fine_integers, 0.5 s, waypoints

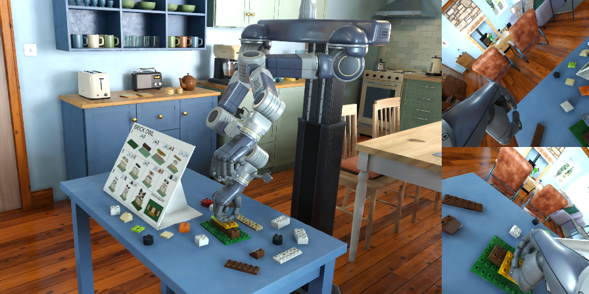R 455 83 39, 0 0 -100, 99 -11 0, 0, tips 18 39 105, 19 52 106, 6 44 73, -10 40 65, -22 39 59. L 562 200 241, 0 0 -100, -99 17 0, 0, tips 17 -38 106, 18 -57 108, 6 -43 74, -10 -41 66, -21 -39 59. Base. Camera 1239 975 641, -62 -73 -28, -77 64 3
45451,8349,3943,23392,20901,-5,0,1757,3854,10472,1929,5245,10589,632,4364,7276,-989,4042,6474,-2153,3949,5861,56241,20016,24105,20227,-23984,9,0,1738,-3781,10624,1846,-5652,10822,639,-4341,7423,-987,-4053,6565,-2139,-3931,5920,0,0,0

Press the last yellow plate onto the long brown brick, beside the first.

45307,8298,1845,23395,20905,0,52,1761,3666,10579,1903,5650,10771,656,4370,7456,-962,4043,6627,-2133,3974,5966,56200,19996,24133,20231,-23988,-3,0,1750,-3785,10709,1840,-5633,10818,623,-4359,7416,-992,-4052,6490,-2109,-3940,5853,1,6,2
